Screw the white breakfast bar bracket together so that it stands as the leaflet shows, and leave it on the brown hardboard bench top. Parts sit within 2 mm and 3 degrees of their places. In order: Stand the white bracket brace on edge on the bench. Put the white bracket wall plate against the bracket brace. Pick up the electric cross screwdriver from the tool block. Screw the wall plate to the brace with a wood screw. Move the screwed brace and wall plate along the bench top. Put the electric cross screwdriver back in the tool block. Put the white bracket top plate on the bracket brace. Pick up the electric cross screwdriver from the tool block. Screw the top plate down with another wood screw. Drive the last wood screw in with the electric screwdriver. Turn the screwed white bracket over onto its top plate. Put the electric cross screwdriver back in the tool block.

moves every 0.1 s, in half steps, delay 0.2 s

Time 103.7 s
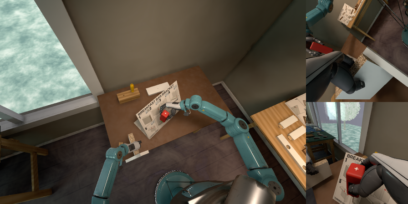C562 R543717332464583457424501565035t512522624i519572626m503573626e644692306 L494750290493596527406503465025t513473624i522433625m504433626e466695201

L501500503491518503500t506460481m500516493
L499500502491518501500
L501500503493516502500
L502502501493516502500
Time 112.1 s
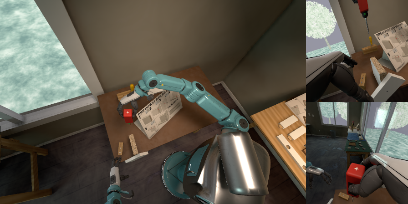C562 R489674314500583444400501502035t512522624i519572626m503573626e578667348 L481737256530587539550520416096t515511623i521398625m504396625e517692157

hold
hold
hold
hold
L508508502506494502500
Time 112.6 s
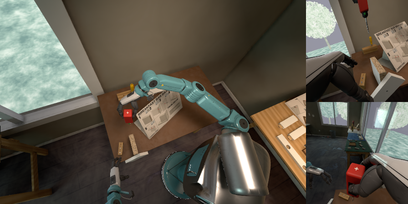C562 R489674314499583444400501502035t512522624i519572626m503573626e578667348 L481737256530587539550520416096t515511623i521398625m504396625e517692157

L515516505513488504500
L523526505520480504500
L527530507523476505500
L525528506523478505500
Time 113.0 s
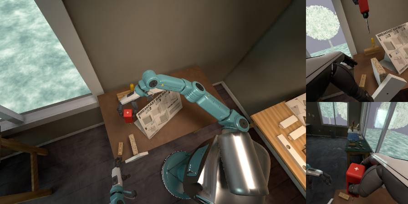C562 R489674314499583444400501502035t512522624i519572626m503573626e578667348 L483739257526585546554526420096t515511623i521398625m504396625e519692156

L522524505519482506500
L519522506517484505500
L519522506516484503500e515530492
L519522506516486503500
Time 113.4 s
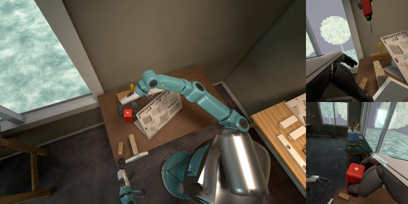C562 R489674314499583444400500502035t512522624i519572626m503573626e578667348 L488745259513577563565541436096t515511623i521398625m504396625e524694151

L518524504516486503500
Rt507543481m501483495 L520524504518484504500
L523530505522480505500
L530540505526476504500
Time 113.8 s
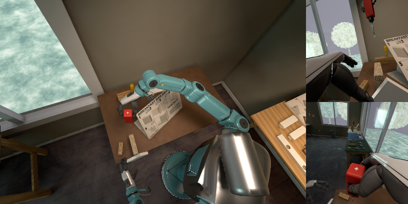C562 R489674314499583444400500502035t512522624i519572626m503573626e578667348 L491749260506570571570548447096t515511623i521398625m504396625e526700150

L532544504528474505500e520568510
L533546502528474505500
L531548501530474503500
L531548501530476503500
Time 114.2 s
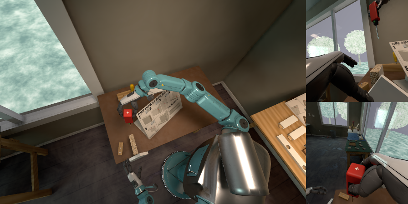C562 R489674314499583444400501502035t512522624i519572626m503573626e578667348 L496756261490555583575559470096t515511623i521398625m504396625e529710151

L532550500530476503500
L532550500530476503500
L532548500530476503500
L530546499527476502500
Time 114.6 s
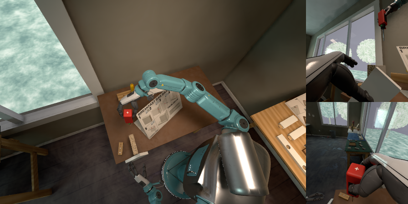C562 R489674314499583444400500502035t512522624i519572626m503573626e578667348 L502766261473535590577564498096t515511623i521398625m504396625e536727156

L523538501522480503500
L516526501516486501500
L510514501
L504506501502498501500
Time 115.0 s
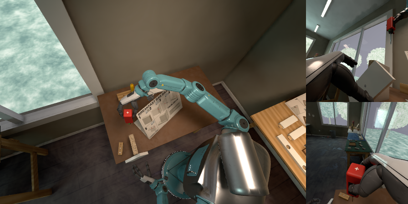C562 R489674314499583444400501502035t512522624i519572626m503573626e578667348 L507774261458516589574563523096t515511623i521398625m504396625e547743166

L500500500
hold
hold
L490502518t500495501i500503500m500505500
L482506536t500485503i500505501
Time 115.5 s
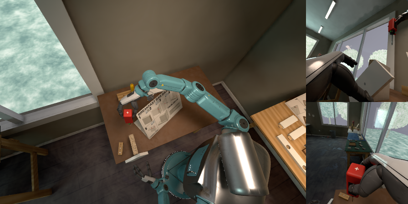C562 R489674314499583444400500502035t512522624i519572626m503573626e578667348 L508775261457515589574563524096t515511623i521398625m504396625e547744167

L478508543t500496501i500499500m500502500e488518538
L480508542t500494501i500497499m500502500
L482506536498498499500t500483501i500506501m500507501
L486504529t500503499i500498499m500501500
